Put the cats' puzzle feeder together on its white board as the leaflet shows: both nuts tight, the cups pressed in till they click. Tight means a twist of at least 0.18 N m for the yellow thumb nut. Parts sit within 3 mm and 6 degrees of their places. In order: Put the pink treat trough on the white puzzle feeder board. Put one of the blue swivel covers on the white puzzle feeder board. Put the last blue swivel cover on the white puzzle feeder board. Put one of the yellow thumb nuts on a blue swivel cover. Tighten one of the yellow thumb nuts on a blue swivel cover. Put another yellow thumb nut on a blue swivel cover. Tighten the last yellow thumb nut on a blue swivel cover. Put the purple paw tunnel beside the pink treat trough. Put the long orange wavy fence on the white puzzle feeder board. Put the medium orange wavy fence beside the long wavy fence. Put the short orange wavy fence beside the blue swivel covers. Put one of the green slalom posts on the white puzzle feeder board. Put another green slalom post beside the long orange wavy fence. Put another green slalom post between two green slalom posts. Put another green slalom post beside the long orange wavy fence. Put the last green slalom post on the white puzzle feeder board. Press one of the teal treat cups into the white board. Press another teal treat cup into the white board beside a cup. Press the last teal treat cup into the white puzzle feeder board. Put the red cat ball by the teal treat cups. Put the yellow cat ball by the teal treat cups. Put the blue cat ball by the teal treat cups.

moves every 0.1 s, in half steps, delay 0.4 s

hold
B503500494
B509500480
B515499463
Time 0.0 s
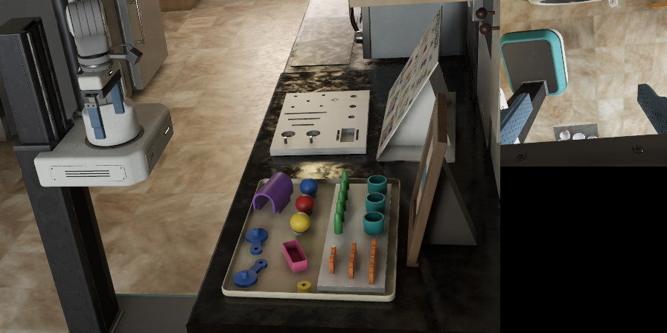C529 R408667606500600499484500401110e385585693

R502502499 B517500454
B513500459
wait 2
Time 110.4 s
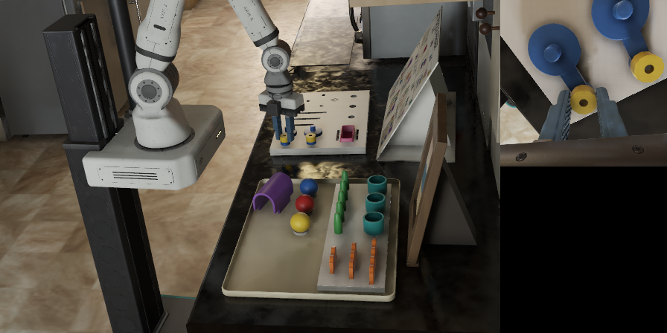C529 R498730693501600500570499429025e452590698

R500500500500618500500
R500500500500618500500
R500500500500616500500
R500500500500616500500
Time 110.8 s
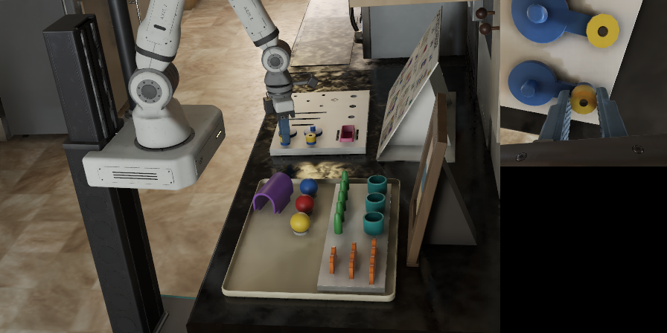C529 R498730693501600500506500400025e452590698

R500500500500618500500
R500500500500618500500
R500500500502618499500
R500500500502616499500
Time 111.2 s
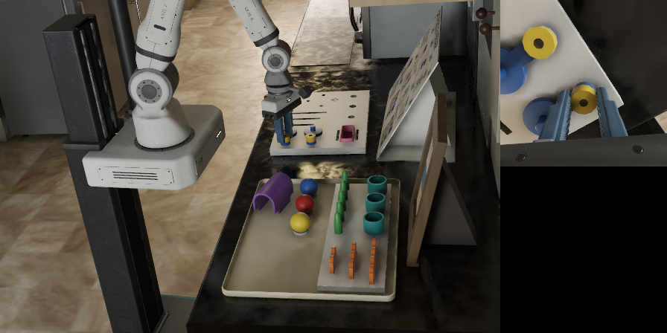C529 R498730693500600500424500434025e452590698

R500500500500618500500
R500500500500618500500
R500500500500618500500
R500500500500616500500
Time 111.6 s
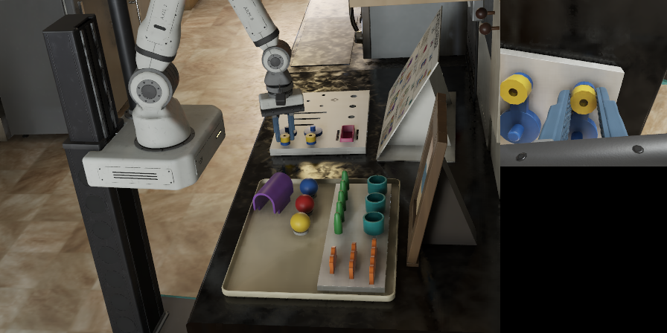C529 R498730693501600500401501511025e452590698

R500500500500616500500
R500500500500610500500
R500500500500572500500
R500500500500530500500
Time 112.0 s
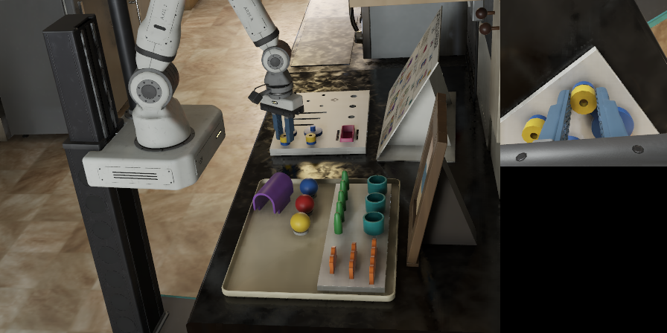C529 R497730693501600500432500574025e452590698

hold
hold
R500500500500494500514
R500500500500482500509
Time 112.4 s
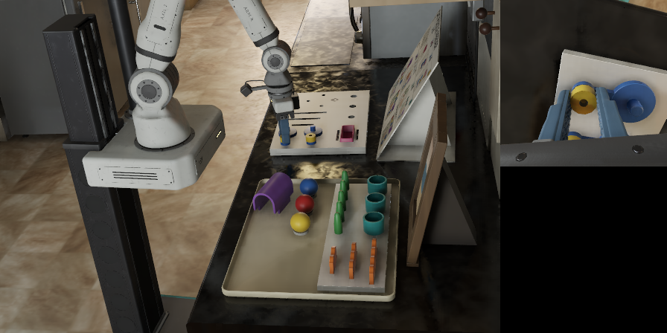C529 R497730693501600500488500599025e452590698

R500500500500448500500
R500500500500412500500
R500498500500394500500
R500498500500390500500
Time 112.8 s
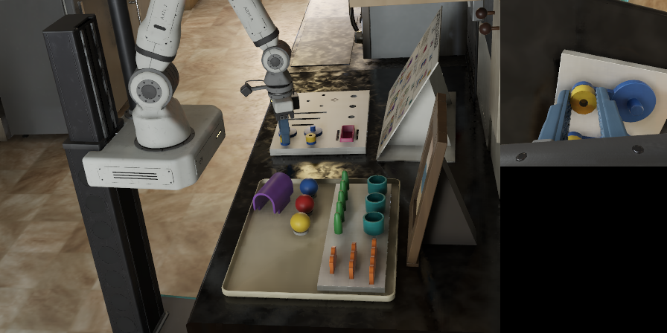C529 R497730693501600500486500599029e452590698

R500500500500390500500
R500500500500388500500
R500500500500388500500
R500500500500388500500
